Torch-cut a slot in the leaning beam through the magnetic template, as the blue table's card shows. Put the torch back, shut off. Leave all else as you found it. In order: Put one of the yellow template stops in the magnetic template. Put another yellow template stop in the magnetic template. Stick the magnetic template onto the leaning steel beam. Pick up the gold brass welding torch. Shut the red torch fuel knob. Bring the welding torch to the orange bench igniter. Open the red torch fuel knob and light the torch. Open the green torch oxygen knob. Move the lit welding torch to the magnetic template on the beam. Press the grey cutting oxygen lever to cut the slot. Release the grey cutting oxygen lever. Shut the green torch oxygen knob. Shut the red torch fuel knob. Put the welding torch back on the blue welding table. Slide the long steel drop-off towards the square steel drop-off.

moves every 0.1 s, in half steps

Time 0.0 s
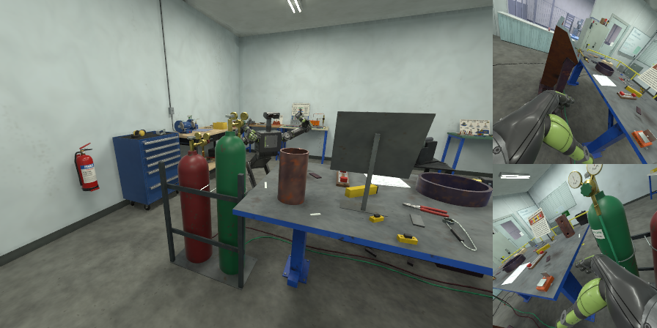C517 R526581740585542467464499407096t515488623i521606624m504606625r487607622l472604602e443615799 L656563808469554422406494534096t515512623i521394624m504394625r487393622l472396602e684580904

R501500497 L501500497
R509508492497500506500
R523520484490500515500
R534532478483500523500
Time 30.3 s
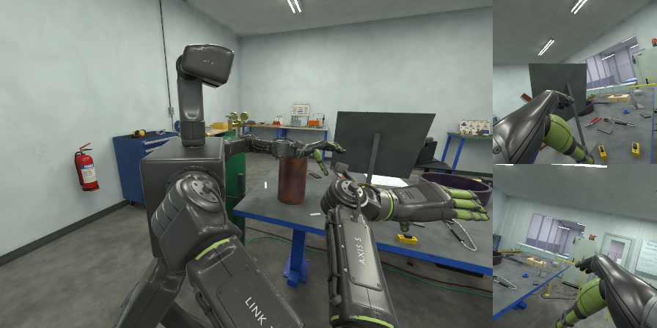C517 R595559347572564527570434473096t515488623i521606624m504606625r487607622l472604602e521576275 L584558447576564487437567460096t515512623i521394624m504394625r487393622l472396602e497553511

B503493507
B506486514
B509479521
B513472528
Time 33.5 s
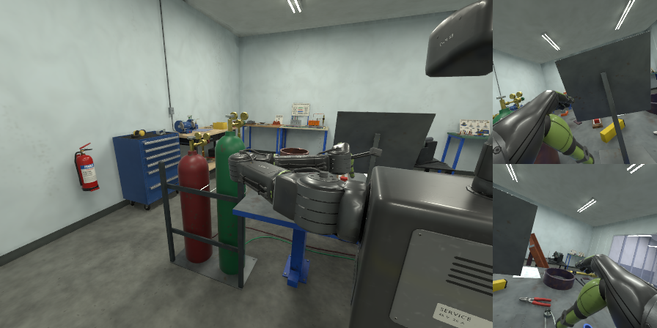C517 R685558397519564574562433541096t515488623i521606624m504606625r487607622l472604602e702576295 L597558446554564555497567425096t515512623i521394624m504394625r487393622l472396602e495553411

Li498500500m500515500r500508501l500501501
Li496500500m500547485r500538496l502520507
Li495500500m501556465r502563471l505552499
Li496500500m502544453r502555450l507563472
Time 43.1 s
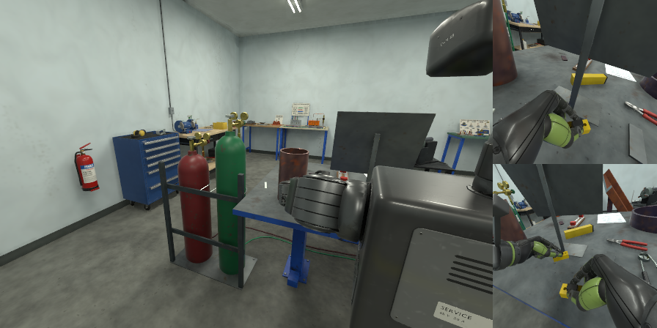C517 R654602414434571526534496594000t515536624i516558626m507544564r490541556l478541551e698582306 L638607452569569523529502404001t515465624i516443626m506456564r491459557l479460552e536577415

R530418476513524479500t505532485m500501499r499502499 L462422494517506509500e468464513
R529426474513524479500 L457422493519508510500m500500499r500498499l500499499e463462512
R528434477515524478500 L454424492525508511500e462462510
R530440476515526478500 L451428491526508513500e458464508
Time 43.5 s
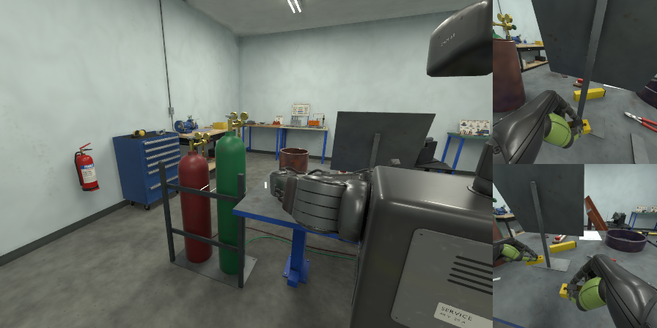C517 R662587410453576544548480585001t515536624i516558626m507545563r490543556l478542551e701577300 L629591451565570530524519405001t515465624i516443626m506455563r490457556l478459551e528569418

R530442476515526478500 L449432492526510513500e452464504
R532446475513524479500 L448436493526510513500e450466501
R532448475513524479500 L445440492526508513500e446466499
R533452477515526478500 L444442491526508513500
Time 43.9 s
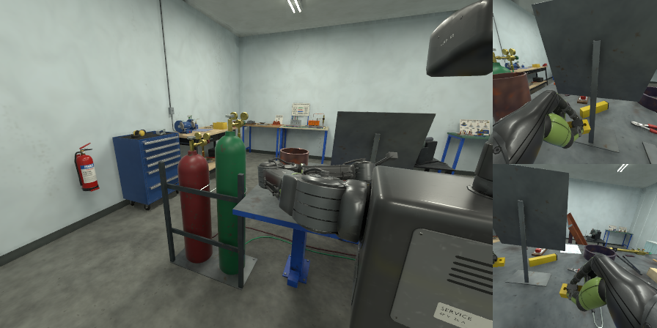C517 R670575405475576560559463572001t515536624i516558626m507545563r490543556l478542551e703575296 L618577450560570539515539409001t515465624i516443626m506455563r490457556l478459551e517561418

R533454477514526476500 L446448490526508513500
R533456477512524477500 L450452489523508512500
R531458478511524480500 L454456492521508509500
R529462479512522481500 L458460492518508508500
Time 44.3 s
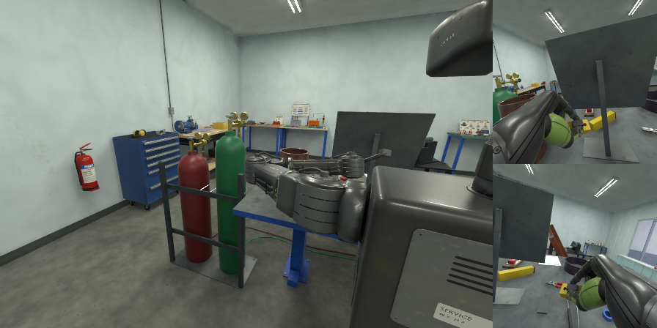C517 R678566401500572569563446556001t515536624i516558626m507545563r490543556l478542551e703574295 L607567448556567548505555417001t515465624i516443626m506455563r490457556l478459551e506556415

R524466482512518484500 L464464493517506509500
R521472484508516486500 L469470495514504508500
R518476487506514487500 L474474494512504505500
R513482490506510490500 L478478494509504504500
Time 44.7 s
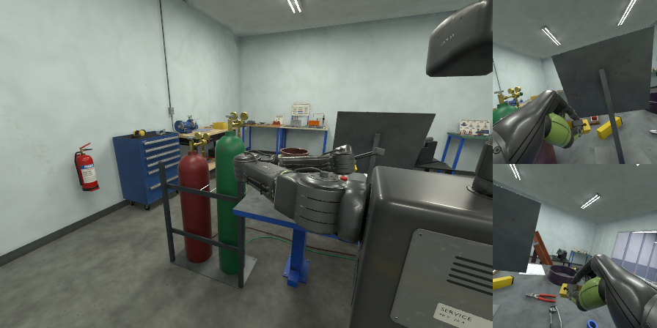C517 R684560398516566573563436544001t515536624i516558626m507545563r490543556l478542551e703574295 L600560447555565553498564423001t515465624i516443626m506455563r490457556l478459551e498554412

R507488492503506494500 L484484496506502503500
R503494494
R501496497
hold
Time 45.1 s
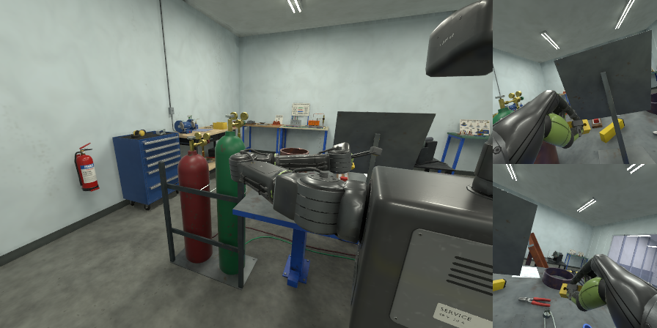C517 R685558397520565574562434541001t515536624i516558626m507545563r490543556l478542551e703574295 L598558447554564554497566425001t515465624i516443626m506455563r490457556l478459551e495553411

hold
hold
B500503501
B499507500
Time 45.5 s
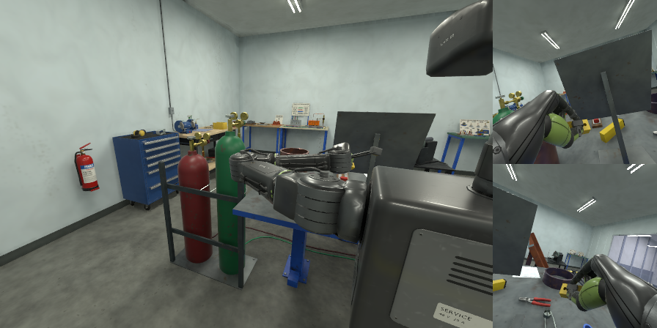C517 R685558398520565574563434541001t515536624i516558626m507545563r490543556l478542551e703574296 L598558447554565554497566425001t515465624i516443626m506455563r490457556l478459551e495553411

B498511500
B497515500
B496519500
B495523499
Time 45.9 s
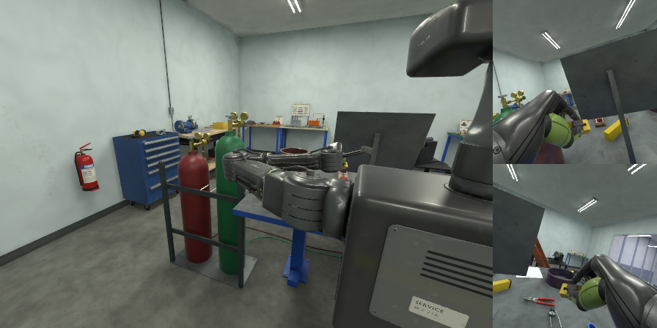C517 R678558400520565574562434541001t515536624i516558626m507545563r490543556l478542551e697574298 L591558449554565554497566425001t515465624i516443626m506455563r490457556l478459551e489553413

B495526499
B494530500
B493533500
B493536499
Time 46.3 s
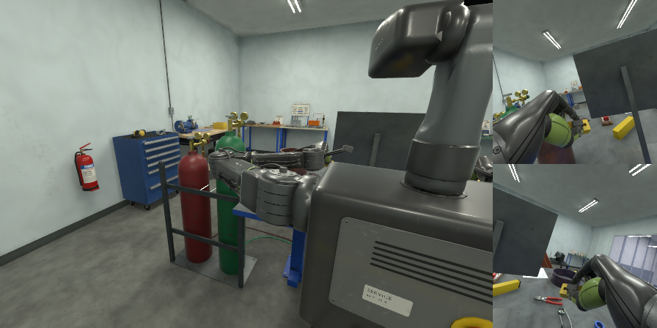C517 R665558404520565574563434541001t515536624i516558626m507545563r490543556l478542551e684574301 L578558454554565554497566425001t515465624i516443626m506455563r490457556l478459551e477553417

B493539499
B492543499
B491546499
B490549499
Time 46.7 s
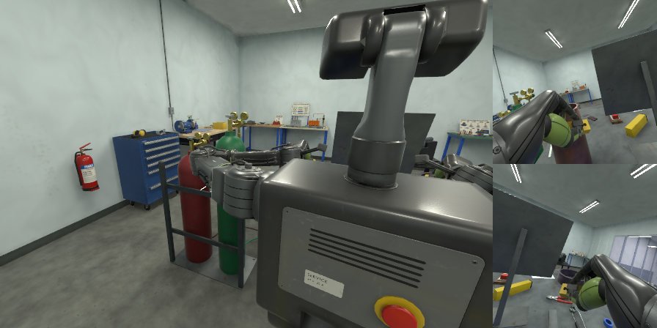C517 R647559410520565574563434541001t515536624i516558626m507545563r490543556l478542551e667574307 L561558460554565554496566425001t515465624i516443626m506455563r490457556l478459551e460553424

B489552500
B489554499
Lt503469486 B489557499
B489559499
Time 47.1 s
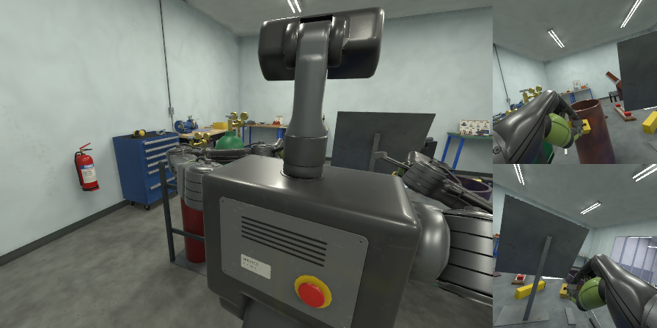C517 R624558417520565574563434541001t515536624i516558626m507545563r490543556l478542551e644574314 L537558467554565554496566425001t515465624i516443626m506455563r490457556l478459551e437553432

B488560499
B487562499
B487563499
B487565499
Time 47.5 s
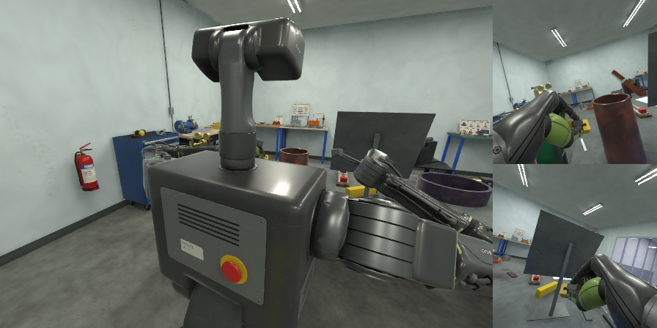C517 R598558426521565574563434541001t515536624i516558626m507545563r490543556l478542551e618574323 L511558476555565553496566425001t515465624i516443626m506455563r490457556l478459551e412553441

B487567499
B487568499
B487568499
B486570498
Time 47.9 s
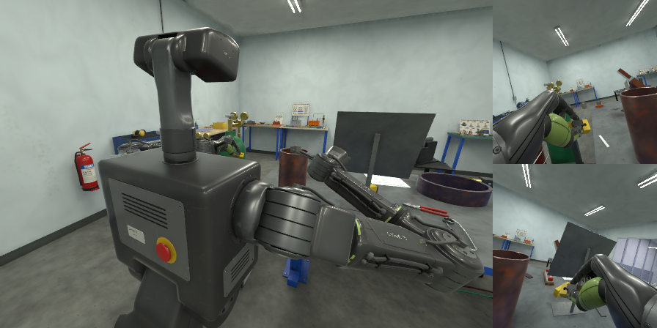C517 R570558436521565573563434540001t515536624i516558626m507545563r490543556l478542551e590574332 L483559486555565553496566425001t515465624i516443626m506455563r490457556l478459551e384553451

B486571498
B486570499
B486570499
B486570499
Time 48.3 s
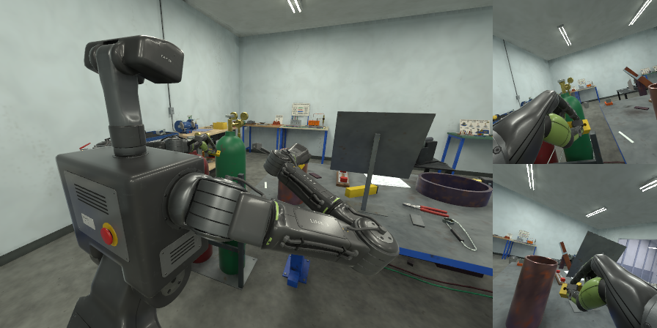C517 R540558445521565573563434540001t515536624i516558626m507545563r490543556l478542551e560574342 L454558496555564553495566425001t515465624i516443626m506455563r490457556l478459551e354553461

B487569499
B487569499
B487568499
B486567499
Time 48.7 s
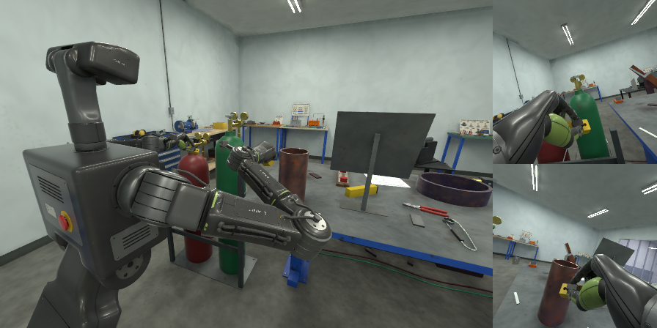C517 R512558456521565573563434540001t515536624i516558626m507545563r490543556l478542551e531574352 L426559507555565553495566425001t515465624i516443626m506455563r490457556l478459551e326553472

B487565499
B487565498
Rt505531485i507465480 B488563498
B488561499
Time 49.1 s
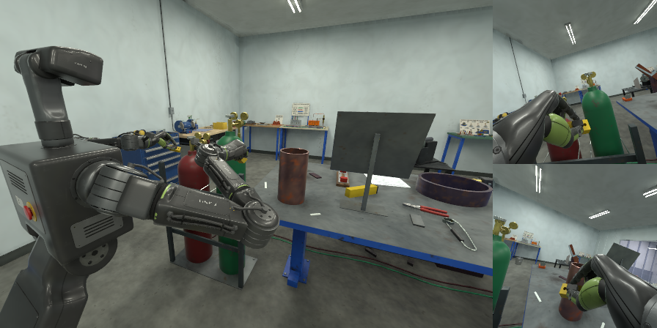C517 R489558463522565573563434540001t515536624i516558626m507545563r490543556l478542551e504574361 L403558515555564553495566425001t515465624i516443626m506455563r490457556l478459551e299553482

B488560500
B488557499
B489555499
B490552499
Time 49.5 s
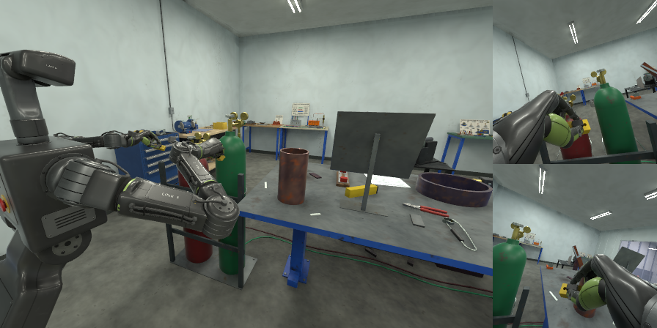C517 R462558473522565573563434540001t515536624i516558626m507545563r490543556l478542551e480574369 L376558525556564552495566425001t515465624i516443626m506455563r490457556l478459551e276553491

B490550499
B491547499
B492543499
B492540499
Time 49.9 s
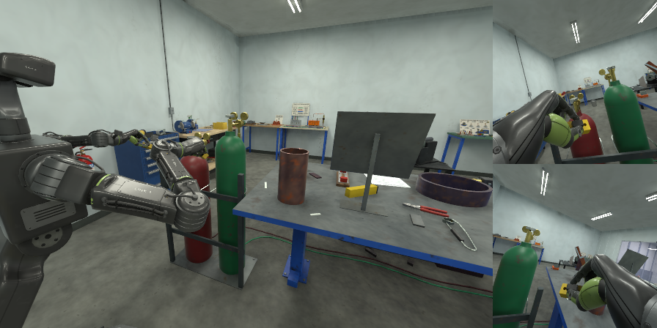C517 R443558480522565573564434539001t515536624i516558626m507545563r490543556l478542551e460574376 L358559532556564552495566425001t515465624i516443626m506455563r490457556l478459551e256553498

B492537499
B493534500
B494531500
B495527500
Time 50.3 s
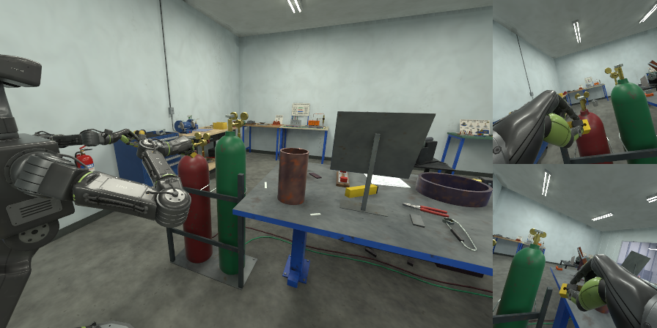C517 R429558484522565573564434539001t515536624i516558626m507545563r490543556l478542551e446574381 L344558537556564552494566425001t515465624i516443626m506455563r490457556l478459551e242553504

B496523499
B496520499
B496516500
B497512500
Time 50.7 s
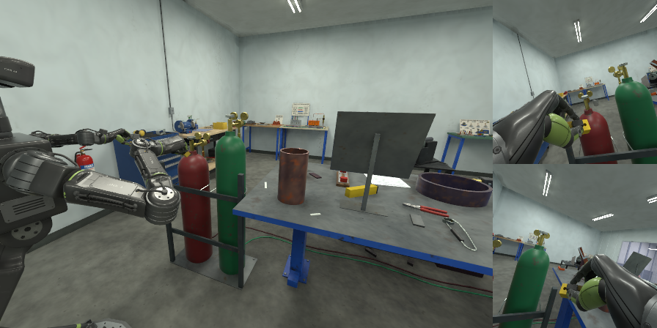C517 R422558487522565573564434539001t515536624i516558626m507545563r490543556l478542551e437574384 L336559539556565552494566425001t515465624i516443626m506455563r490457556l478459551e233553507

B499508500
B499505500
B500503500
B501504498
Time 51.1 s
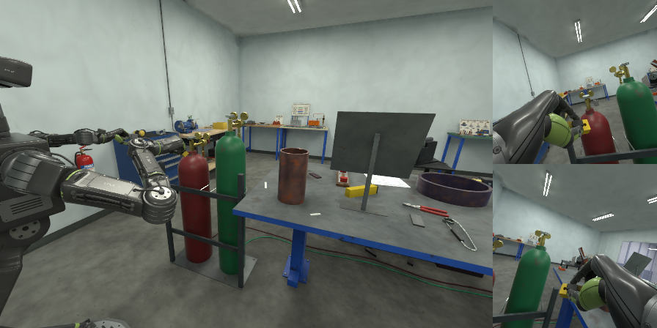C517 R420558488522565573564434539001t515536624i516558626m507545563r490543556l478542551e435574385 L335558540556565552494566425001t515465624i516443626m506455563r490457556l478459551e231553508

B501507495
B501512492
B502517490
B503522488
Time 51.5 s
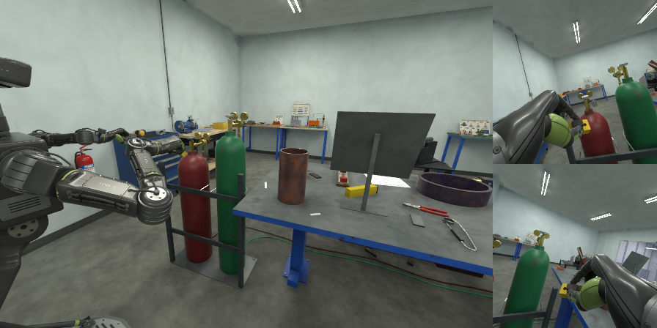C517 R418558488524564573565434537001t515536624i516558626m507545563r490543556l478542551e430574385 L334558543557565551492566425001t515465624i516443626m506455563r490457556l478459551e229553512

Li507535480 B503526486
B504530483
B505533481
B505537479
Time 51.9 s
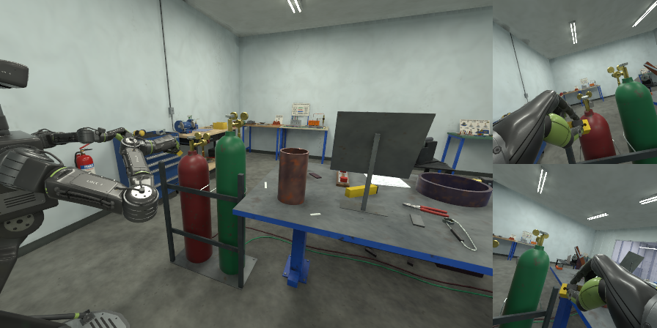C517 R413558491527565571566434534001t515536624i516558626m507545563r490543556l478542551e420574388 L332558549559565548489566425001t515465624i516443626m506455563r490457556l478459551e225553524

B505541477
B506544474
B507548472
B508551471
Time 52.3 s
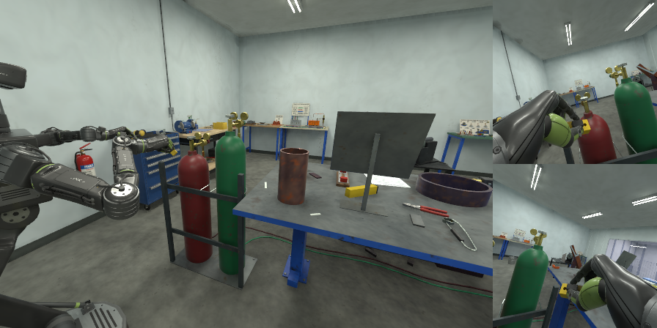C517 R404558495534564569569434528001t515536624i516558626m507545563r490543556l478542551e404574391 L328558560563565543482566427001t515465624i516443626m506455563r490457556l478459551e221553543

B508554470
B508557468
B509560466
B509561465
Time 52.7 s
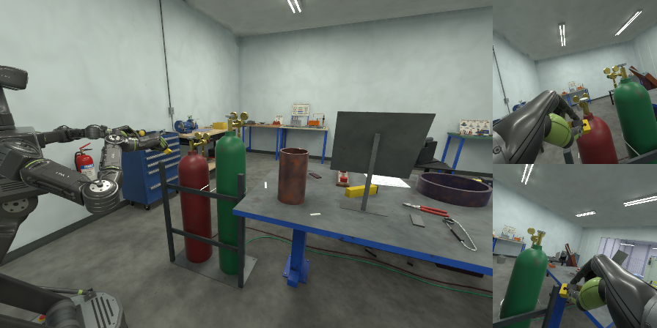C517 R394558502540565565572434522001t515536624i516558626m507545563r490543556l478542551e384574399 L324558575567565536475566429001t515465624i516443626m506455563r490457556l478459551e216553567

B509563464
B510565463
B511566462
B510567462
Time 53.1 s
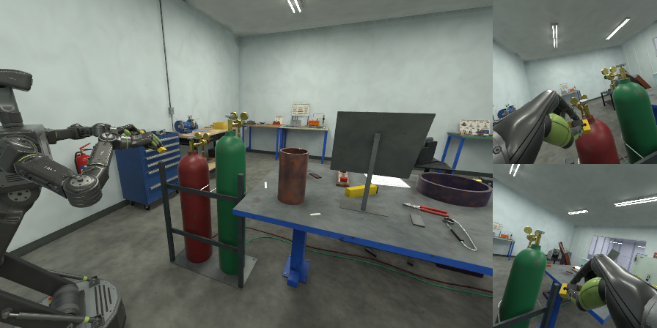C517 R385558510546564561573434514001t515536624i516558626m507545563r490543556l478542551e362574409 L323558589571564529468566432001t515465624i516443626m506455563r490457556l478459551e214553595

B510568461
B510568461
L498496497502500499500 B511569460
B511569461
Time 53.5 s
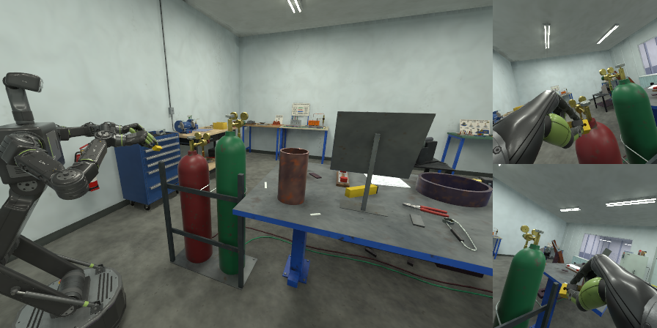C517 R374558520553565555575434506001t515536624i516558626m507545563r490543556l478542551e340574422 L322558605574564521461566436001t515465624i516443626m506455563r490457556l478459551e215553624

B511569460
B510568461
B510567462
B510566463
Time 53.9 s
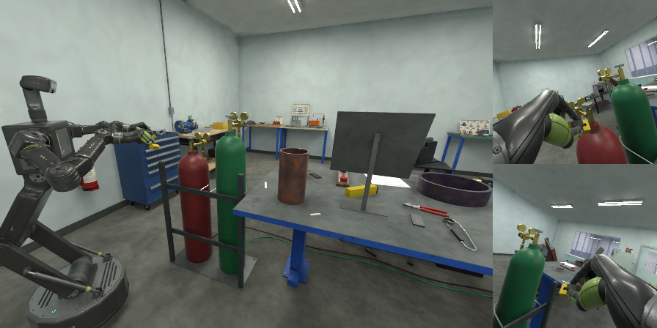C517 R365558533560565547575434496001t515536624i516558626m507545563r490543556l478542551e320574438 L325558624576564511453566442001t515465624i516443626m506455563r490457556l478459551e220553654

B510564463
B510563463
B509561465
B508558467
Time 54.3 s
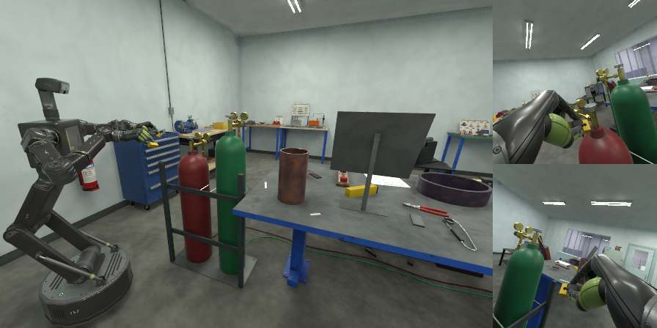C517 R358558544565565540574434488001t515536624i516558626m507545563r490543556l478542551e304574455 L328559640577564503447566447001t515465624i516443626m506455563r490457556l478459551e228553680

B508556469
Rt505531486i507464479 B508553470
B507551471
B507547473
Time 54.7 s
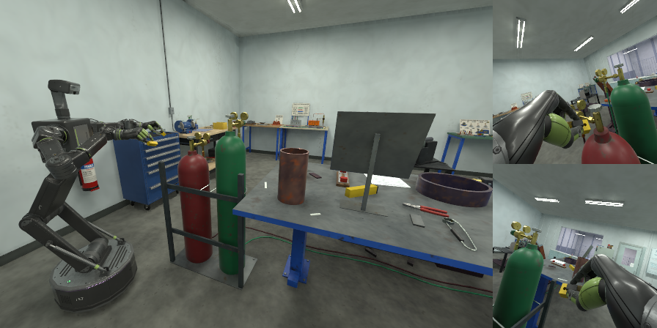C517 R354558554568565534572434481001t516535624i516557626m507545563r490543556l478542551e291574470 L333559652577564496442566452001t515465624i516443626m506455563r490457556l478459551e236553702

B506544475
B506540477
B505537479
B504533481
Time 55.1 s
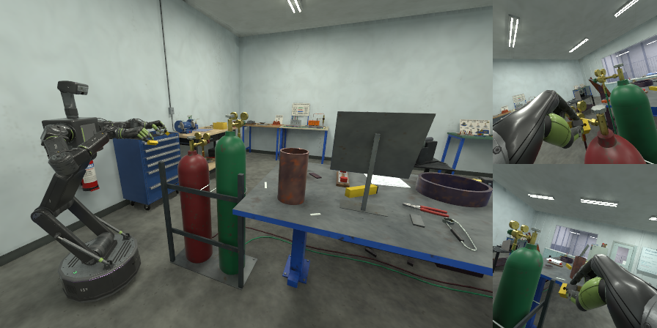C517 R351558561570565530571434476001t516535624i516557625m507545563r490543556l478542551e282574483 L337558660576564491439566456001t515465624i516443626m506455563r490457556l478459551e244553718

B503528483
B503524486
B503521489
B502516491
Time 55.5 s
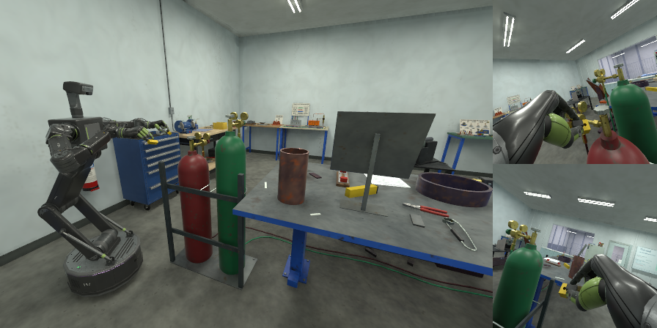C517 R350558566572565527570434473001t516535624i516557625m507545563r490543556l478542551e277574491 L339558666576564488437566459001t515465624i516443626m506455563r490457556l478459551e250553727

B502511493
B501507496
hold
hold
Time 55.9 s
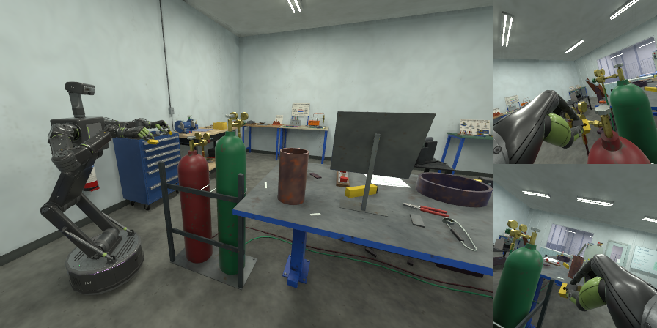C517 R349558567572565526570434473001t516535624i516557625m507545563r490543556l478542551e276574494 L340559667576564487437566460001t515465624i516443626m506455563r490457556l478459551e252553730

hold
hold
hold
hold
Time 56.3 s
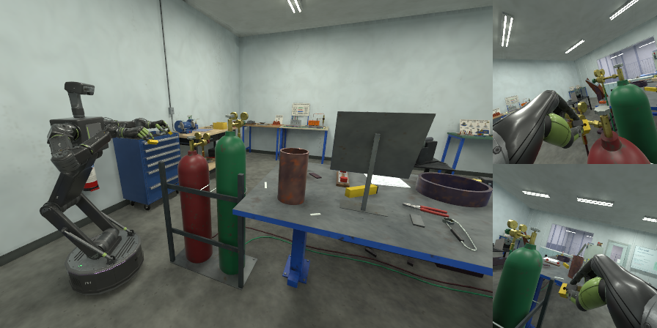C517 R349558567572565526570434473001t516535624i516557625m507545563r490543556l478542551e276574494 L340558666576564487437566460001t515465624i516443626m506455563r490457556l478459551e252553730

hold
hold
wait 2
B500503499
B500506497
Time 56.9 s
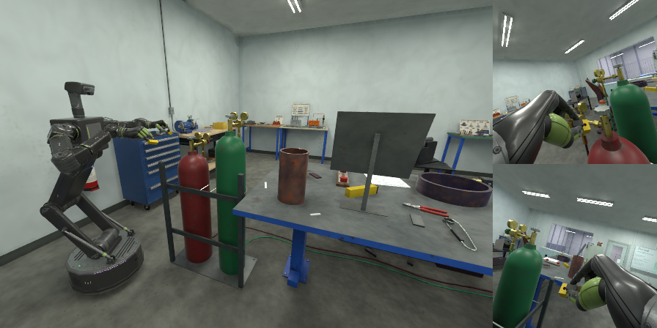C517 R349558567572565526570434472001t516535624i516557625m507545563r490543556l478542551e276574494 L340558666576564487437566460001t515465624i516443626m506455563r490457556l478459551e252553731

B500509495
B500512494
B500516493
B500519491
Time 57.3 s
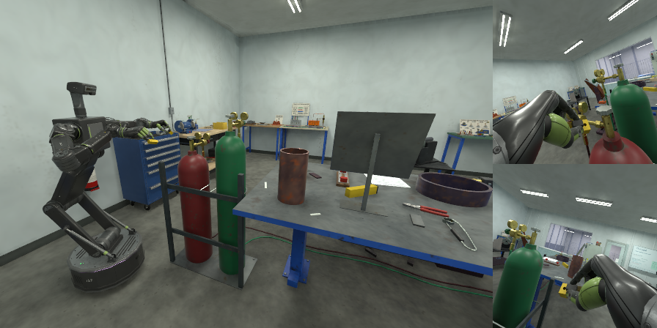C517 R348558570572565525569434471001t516535624i516557625m507545563r490543556l478542551e273574498 L341558670575564485436566461001t515465624i516443626m506455563r490457556l478459551e253553735

B500521489
B501524488
B501527487
B501530486
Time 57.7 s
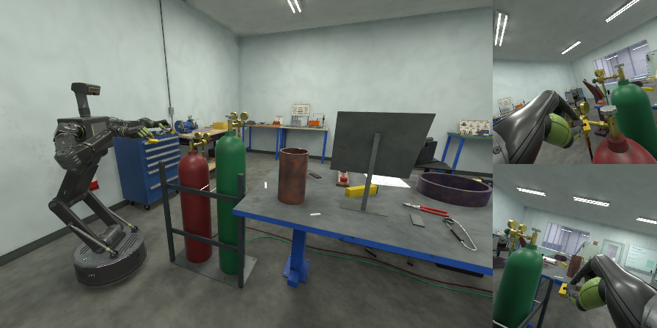C517 R346558575573565522568434469001t516535624i516557625m507545563r490543556l478542551e269574506 L342558675575564483435566463001t515465624i516443626m506455563r490457556l478459551e257553744

B500532484
B500535482
B501538481
B501541480
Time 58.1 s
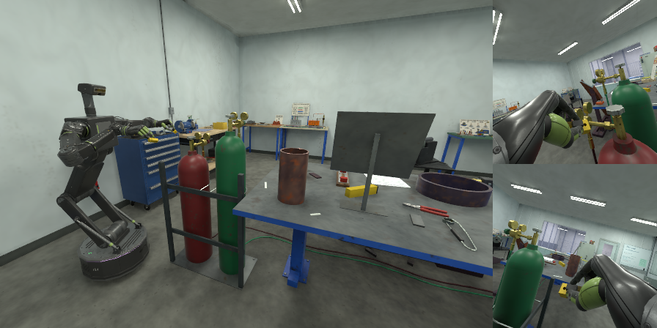C517 R343558584574564518566434465001t516535624i516557625m507545563r490543556l478542551e262574518 L345558684574564479433566467001t515465624i516443626m506455563r490457556l478459551e264553756

B501543479
B501546478
B502548477
B502550475
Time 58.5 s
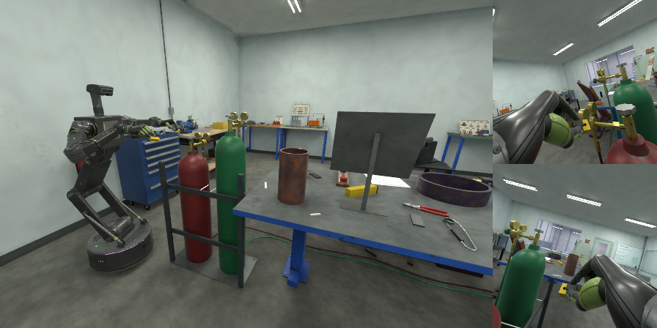C517 R340558595575565513563434460001t516535624i516557625m507545563r490543556l478542551e256574535 L349558695572564474431566472001t515465624i516443626m506455563r490457556l478459551e273553772

B501553474
B501555473
B502556473
Rt503532485 B502559471
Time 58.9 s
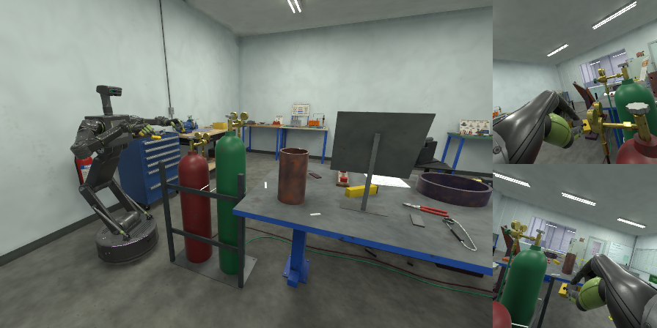C517 R338558607576564507560434456001t516535624i516557625m507545563r490543556l478542551e249574555 L354558706570564468429566477001t515465624i516443626m506455563r490457556l478459551e285553790

B502560471
B502562470
Lt502470486 B502563469
B502564468
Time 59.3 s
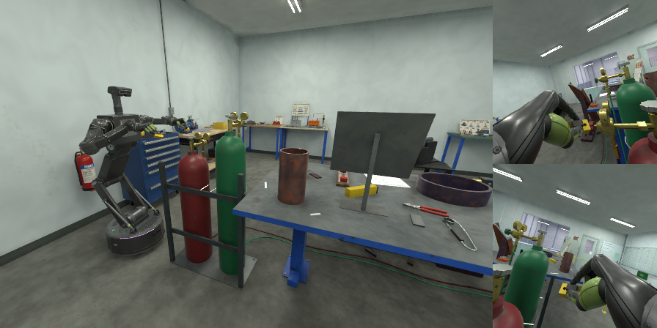C517 R337558622576565500556434451001t516535624i516557625m507545563r490543556l478542551e243574579 L362558719567564462427566484001t515465624i516443626m506455563r490457556l478459551e300553809

B502565468
B502567467
B503569466
B503569466
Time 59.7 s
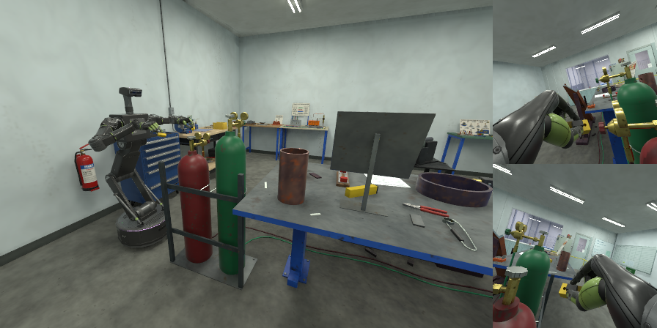C517 R336558638576564493551434445001t516535624i516557625m507545563r490543556l478542551e239574605 L371558732563564456426566491001t515465624i516443626m506455563r490457556l478459551e319553828

B502568466
B502569466
B503571466
B503570466
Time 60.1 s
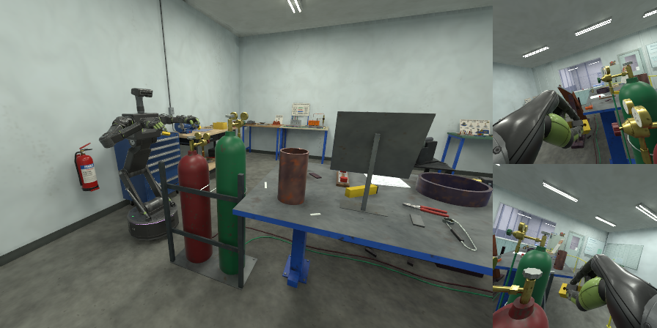C517 R339558658575564484544434440001t516535624i516557625m507545563r490543556l478542551e238574632 L384558747557564449425566500001t515465624i516443626m506455563r490457556l478459551e341553846

B502571465
B502572465
B503571465
B503570465
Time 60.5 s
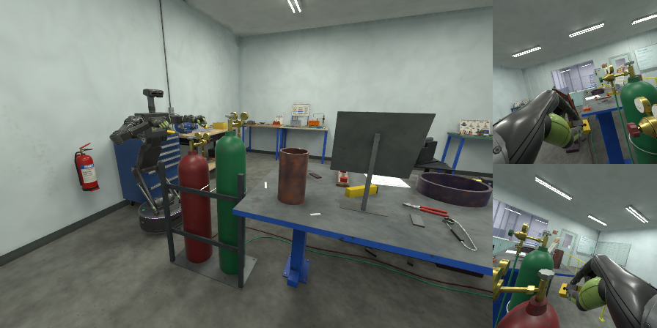C517 R342558673573564477538434436001t516535624i516557625m507545563r490543556l478542551e239574660 L395558758552564444425566506001t515465624i516443626m506455563r490457556l478459551e364553862

B503570465
B502569466
B502570466
B502569467
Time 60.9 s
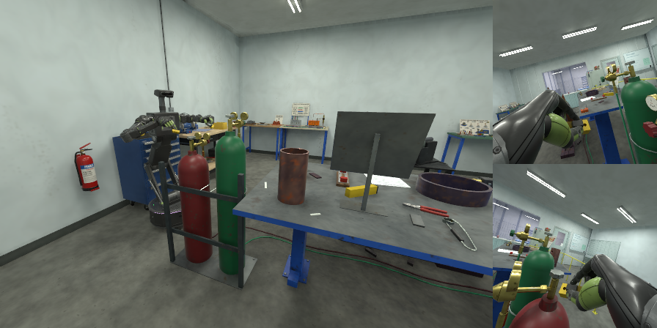C517 R347558689570565469531434432001t516535624i516557625m507545563r490543556l478542551e244574687 L409558768546564438426566514001t515465624i516443626m506455563r490457556l478459551e389553875

B503567467
B503566467
B502566468
B502564469
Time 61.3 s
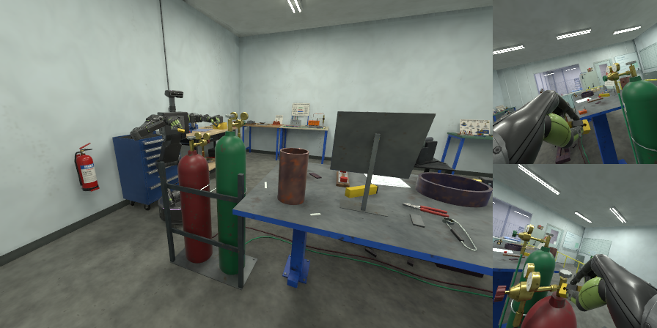C517 R355559706566565462524434429001t516535624i516557625m507545563r490543556l478542551e251574712 L425559778539564434428566522001t515465624i516443626m506455563r490457556l478459551e414553885

B502563469
B502561470
Lt504470486i507535479 B502559471
B502557472
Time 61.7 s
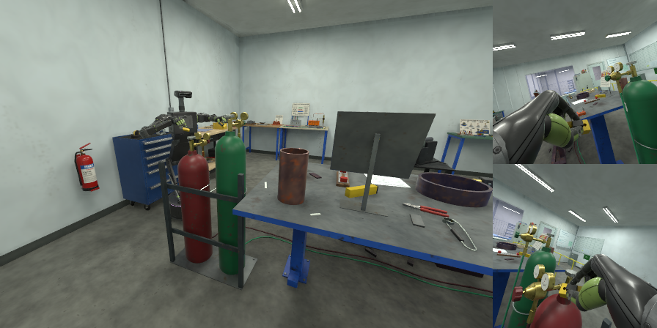C517 R363558719562565456517434427001t516535624i516557625m507545563r490543556l478542551e260574735 L439558784532564430431566529001t515466624i516443626m506455563r490457556l478459551e438553892

B502556473
B502554473
B501552474
B501550475
